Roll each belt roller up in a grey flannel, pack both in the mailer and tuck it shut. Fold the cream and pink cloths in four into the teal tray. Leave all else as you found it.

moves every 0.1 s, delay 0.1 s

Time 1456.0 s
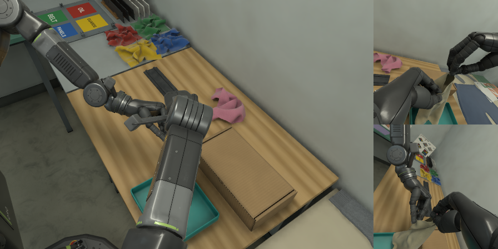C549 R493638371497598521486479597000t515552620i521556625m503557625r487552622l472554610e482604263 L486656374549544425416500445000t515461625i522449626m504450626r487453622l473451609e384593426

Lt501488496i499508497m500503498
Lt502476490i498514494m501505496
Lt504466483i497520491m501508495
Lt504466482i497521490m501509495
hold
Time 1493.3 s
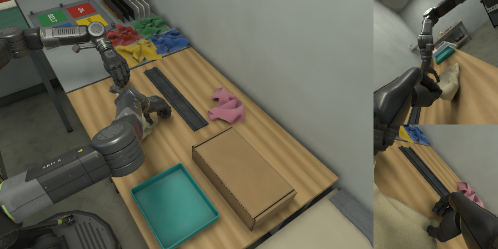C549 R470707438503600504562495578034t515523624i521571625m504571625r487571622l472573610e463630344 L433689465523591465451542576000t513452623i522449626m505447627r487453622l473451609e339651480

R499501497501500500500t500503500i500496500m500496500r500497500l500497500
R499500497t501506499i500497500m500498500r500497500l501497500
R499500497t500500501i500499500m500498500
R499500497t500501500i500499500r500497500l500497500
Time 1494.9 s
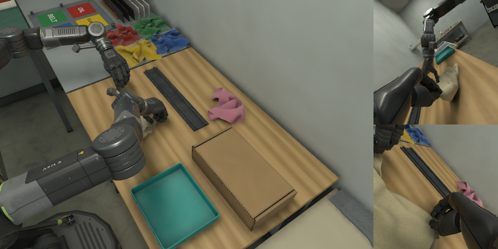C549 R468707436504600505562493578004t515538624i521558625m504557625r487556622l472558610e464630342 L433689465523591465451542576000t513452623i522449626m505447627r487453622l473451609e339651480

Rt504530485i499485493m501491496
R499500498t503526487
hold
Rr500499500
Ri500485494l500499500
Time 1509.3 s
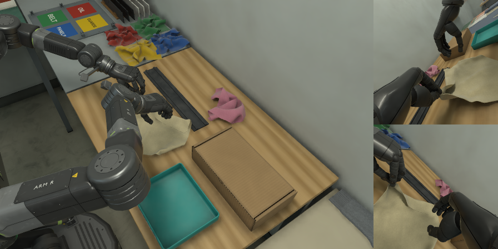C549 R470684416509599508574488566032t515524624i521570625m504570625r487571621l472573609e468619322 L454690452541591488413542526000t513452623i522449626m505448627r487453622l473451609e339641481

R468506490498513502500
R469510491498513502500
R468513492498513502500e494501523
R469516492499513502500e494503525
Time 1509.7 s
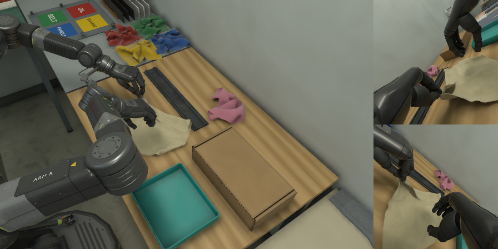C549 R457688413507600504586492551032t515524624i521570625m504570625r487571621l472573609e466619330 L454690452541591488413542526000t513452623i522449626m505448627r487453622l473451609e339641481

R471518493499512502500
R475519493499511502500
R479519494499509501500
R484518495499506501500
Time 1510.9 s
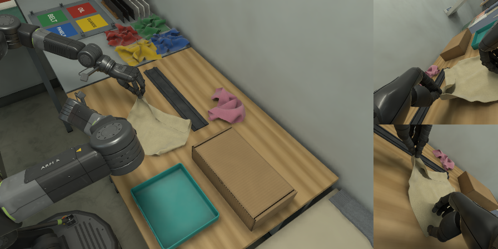C549 R442704409504600501595496531032t515524624i521570625m504570625r487571621l472573609e462628344 L454690452541591488413542526000t513452623i522449626m505448627r487453622l473451609e339641481

R499501498
R499504498
R500506497
R500505498
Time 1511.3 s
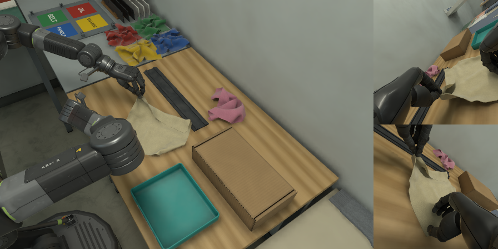C549 R442706409504600501595496531032t515524624i521570625m504570625r487571621l472573609e463629344 L454690452541591488413542526000t513452623i522449626m505448627r487453622l473451609e339641481

R500504498
R499502499
hold
hold
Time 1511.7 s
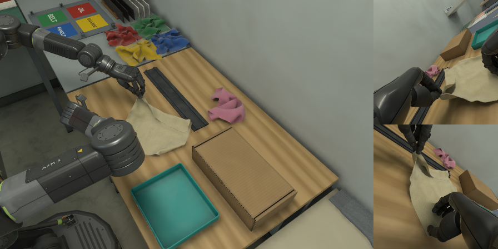C549 R442707409504600501595496531032t514524624i521570625m504570625r487571621l472573609e463630344 L454690452541591488413542526000t513452623i522449626m505448627r487453622l473451609e339641481

hold
R500500499
R500501499
R500502498t501499500
hold
R500502498
R500503499
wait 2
Rt501501501i500499500m500498500r500499500l500498500
R500502498t501503500i500498500r500494500l500493500
Rt501509498i500495499m500497499
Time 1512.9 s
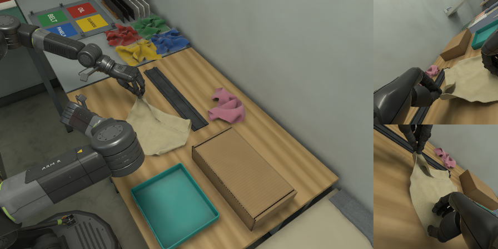C549 R442707409504600501595496531031t514524624i521570625m504569625r487570621l472572609e463630344 L454690452541591488413542526000t513452623i522449626m505448627r487453622l473451609e339641481

Rt502517496i499491498m500495498r500494500l500494500
R500502499501500498500t502520494i499489497m500494498
Rt502516496i500491498m500495499r500498500
Rt501509497i500494498m500495499r500497500l500497500
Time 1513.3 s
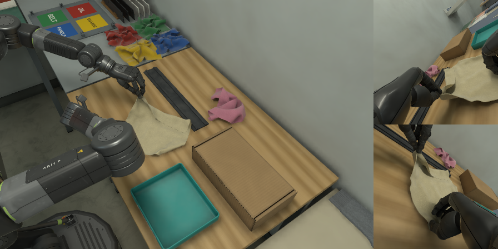C549 R442708409505600502595495531005t516542620i520559623m504564624r487563622l472565609e462631344 L454690452541591488413542526000t513452623i522449626m505448627r487453622l473451609e339641481

R500501498t500503500i500496500r500496500l500497500
Rm500497500r500496500l500496500
R500502498t500500501r500497500l501497500
R499503498500500499500t499487505i500505502m500502502r500502500l501501500
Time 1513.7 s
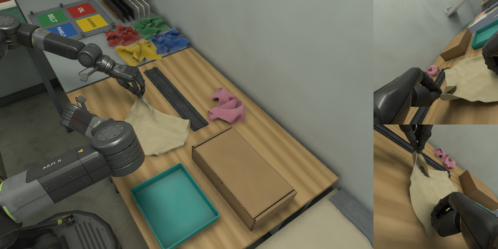C549 R442708409505600502595494531000t516545620i521556623m504560623r487559622l472561609e462631344 L454690452541591488413542526000t513452623i522449626m505448627r487453622l473451609e339641481

Rt499490504m500503502r500499500l500499500
Rt499496502i500502501m500502501r500498500l500498500
R500503498t500503499i500498499m500499500
Rt501509497i500494499m500498500
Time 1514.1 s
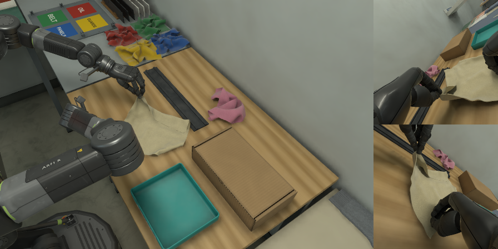C549 R442708409507600503595493531001t516543621i520557624m504560624r487558622l472560609e462631345 L454690452541591488413542526000t513452623i522449626m505448627r487453622l473451609e339641481

Rt502514494i500492497m500496499
R499502498500500499500t502516493i500491497m500496499r500499500
R499502498t502517492i500489496m500496499r500498500l500499500
Rt502513494i499491497l500498500
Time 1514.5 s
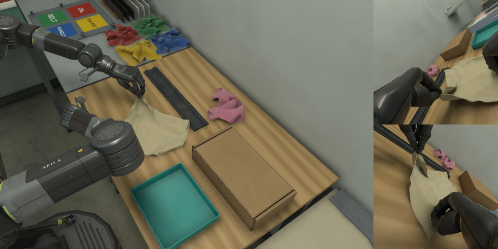C549 R442708409508600503595492531000t515548620i521556623m504556623r487557622l473559609e462631345 L454690452541591488413542526000t513452623i522449626m505448627r487453622l473451609e339641481

Rt500492505i500501502m500500503r500495500l500495500
Rt500493505i500500502m500499503r500495500l500495500
Rt500495504i500499502m500498502r500495500l500495500
Rt500500502i500496501m500496501r500495500l500495500
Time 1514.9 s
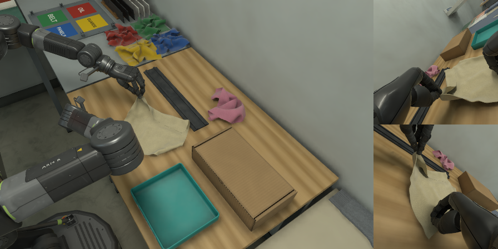C549 R442708409508600503595491531000t515545623i521556625m504554625r487552622l472554609e462630345 L454690452541591488413542526000t513452623i522449626m505448627r487453622l473451609e339641481

Rt500501501i500494500m500495500r500496500l500496500
R499503497t500502501i500492499m500495500l500497500
hold
Rt501513495i498486495m500495498
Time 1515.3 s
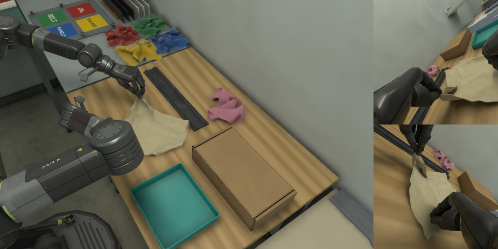C549 R442707409508600503595492531000t515546625i522554627m504550626r487547622l472549609e462630345 L454690452541591488413542526000t513452623i522449626m505448627r487453622l473451609e339641481

Rt503525488i497480492m501492496
Rt505533483i497476490m501491495
hold
Rt505531484m501492496
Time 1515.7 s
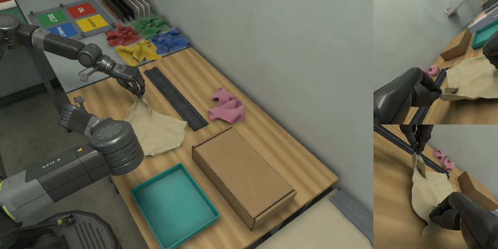C549 R442708409508600503595492531000t513549624i522551626m504547624r487547622l472549609e462630345 L454690452541591488413542526000t513452623i522449626m505448627r487453622l473451609e339641481

hold
R500503498i497479490
hold
R500499499500500500500
R500497498
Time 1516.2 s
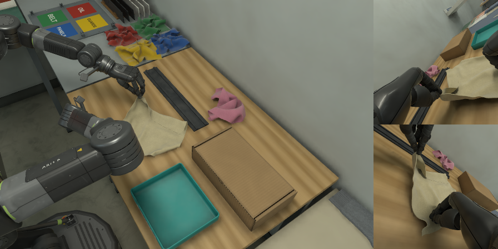C549 R442708409508600503595492531000t514549624i522551626m504547624r487547622l472549609e462630345 L454690452541591488413542526000t513452623i522449626m505448627r487453622l473451609e339641481

R500495498
R500492498
R499490498i497479491
R499492499t504520490i498486494m500497497r500503500l500503500
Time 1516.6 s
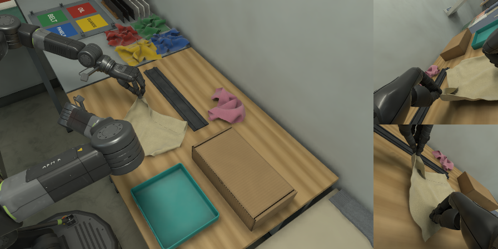C549 R442706409508600503595492531000t514550624i522551626m504547625r487547622l472549609e462629344 L454690452541591488413542526000t513452623i522449626m505448627r487453622l473451609e339641481

R498495499t502507497i498491497m500499499r500502500
Rt501490501i499502499m500507501r500507500l500507500
R498498499t501493501i499498499m500502501r500502500l500503500
R498498499t500489500i500505500m499508501r500506500l500505500
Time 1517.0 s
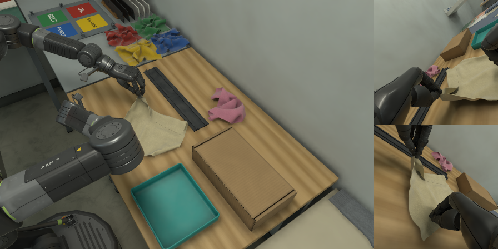C549 R441704409508600503595492531000t514547624i522553626m504548624r487551622l472554609e462629345 L454690452541591488413542526000t513452623i522449626m505448627r487453622l473451609e339641481

R497497499500501499500t500494500i500502500m499506502r500502500l500501500
Rt500489500i500508500m499508501r500507500l500506500
R498498499t500497500i500507501m500503501r500502500l500502500
R498499499t500493500i500509499m500507500r500506500l500507500
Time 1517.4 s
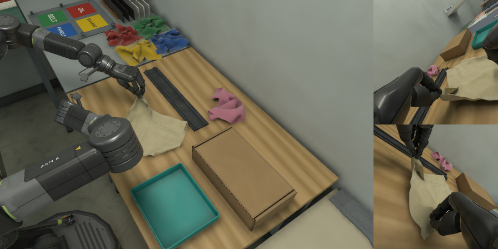C549 R440703409509600502595491530003t514537624i522555627m503555625r487557622l472558609e462628346 L454690452541591488413542526000t513452623i522449626m505448627r487453622l473451609e339641481

Rt500490500i500511499m500511500r500509500l500508500
Rt501486501i499513499m501511499r500514500l501511500
Rt501489501m501511500r500512500l500510500
Rl500508500
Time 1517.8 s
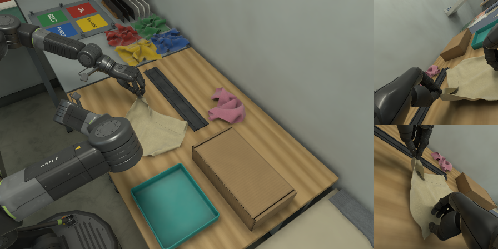C549 R440703409509600502595491530027t515526624i521569626m504566625r487568622l473568609e461628346 L454690452541591488413542526000t513452623i522449626m505448627r487453622l473451609e339641481

Ri500502500
Rm500502500
R500500498t500499500i500501500r500501500l500502500
R501503498
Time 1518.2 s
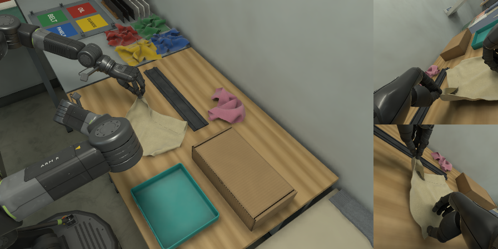C549 R440704409509600502595491530036t515522625i521572626m504572625r487573622l473574609e461628346 L454690452541591488413542526000t513452623i522449626m505448627r487453622l473451609e339641481

R502505498500499501500t500499500i500501500m500501500
R502506498
R502505498
R501504498
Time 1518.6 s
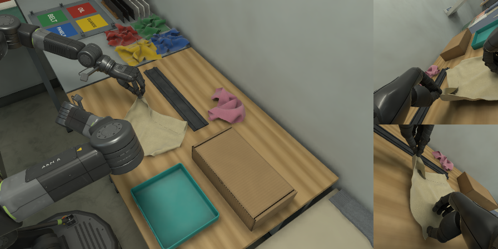C549 R441706409508600502595492531037t515521625i521573626m504573625r487573622l473576609e462630345 L454690452541591488413542526000t513452623i522449626m505448627r487453622l473451609e339641481

R500502499
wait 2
R500500499
R500501499t500499500
hold
R500502499
Rt501499500
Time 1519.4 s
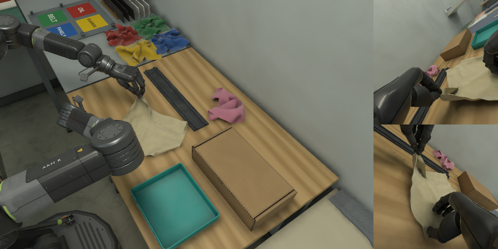C549 R441707409507600502595492531038t514520624i521573626m504573625r487573622l473576609e462631345 L454690452541591488413542526000t513452623i522449626m505448627r487453622l473451609e339641481

R500502498
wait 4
Rt501501500i500498500r500496500l500496500
Rt501506499i500496499m500498499r500494500l500494500
R500502499t500499500i500499500m499500500r500498500l500497500
R500502499501500499500t501505500i500497500m500498500r500497500l500497500
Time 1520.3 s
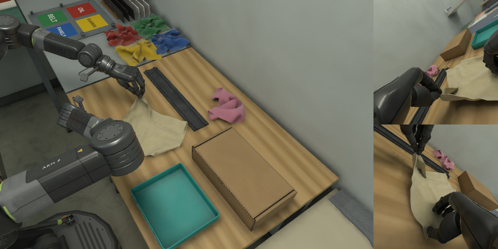C549 R441707409507600502595492531033t515523624i521570625m504572625r487569622l472571609e462631345 L454690452541591488413542526000t513452623i522449626m505448627r487453622l473451609e339641481

Rt500499501i500499500r500501500l500501500
Rt501502500i500498499m500499500r500497500l500498500
R500502498500501498500t501510498i500494498m500497499r500497500l500497500
Rt500502500i500498500m500496500r500499500l500499500
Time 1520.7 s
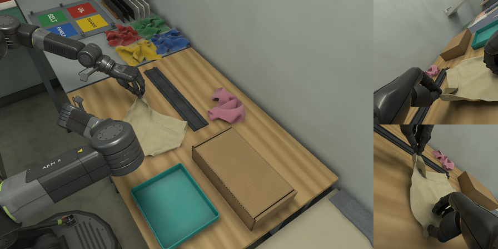C549 R441707409508600503595492531030t515525624i521569625m504571625r487568622l472570609e462631345 L454690452541591488413542526000t513452623i522449626m505448627r487453622l473451609e339641481

Rt501504500i500498500m500499500r500498500l500498500
Rt500495502i500502501m500500501r501500500l500500499
R500501498500500499500t500499502i500498501m500496501r500498500l500498500
Rt500502500i500498500m500498500r500497500l500497500
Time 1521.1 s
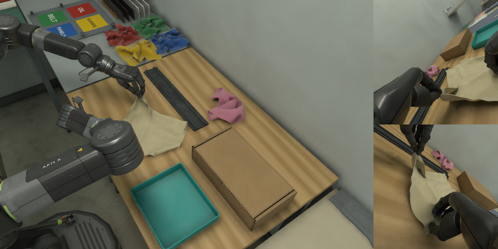C549 R441707409509600503595490530023t515530623i521567625m504568626r488566622l472568609e462631346 L454690452541591488413542526000t513452623i522449626m505448627r487453622l473451609e339641481

R499502498500500499500t500498501i500499500m500498500r500498500l500498500
Rt500499501i500499500m500499500r500497500l500497500
R500502499501500499500t501507498i500495499m500496499r500496500l500496500
Rt500498501i500499500m500498500r500499500l500500501
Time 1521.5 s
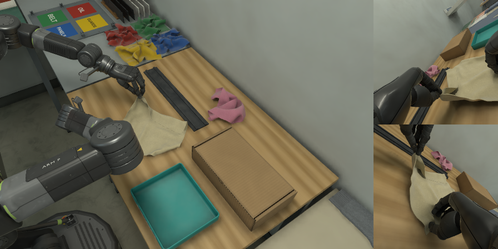C549 R441707409510599504595489530017t515532623i521564625m504565625r487562622l472564609e462631346 L454690452541591488413542526000t513452623i522449626m505448627r487453622l473451609e339641481

R500502498500500499500t500502500i500499500m500498500r500498500l500498500
Rt500506498i500497499m500498499r500498500l500498500
R499501498t500508498i500495499m500497499
Rr500498500l500498500
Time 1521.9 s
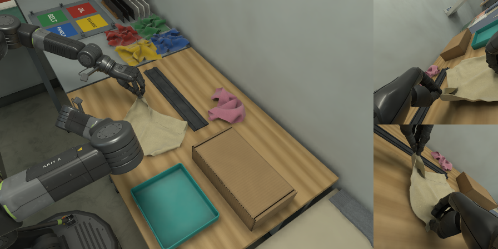C549 R441708408511599504595489530007t516539621i521560624m504562624r487560622l472562609e462631346 L454690452541591488413542526000t513452623i522449626m505448627r487453622l473451609e339641481

Rt500493502i500503501m500501501r500501500l501500500
Rt500496502i500501501m500500501r500498500l500498500
Rm500499500
Rt499492502i500502500m500501500r500504500l500504500
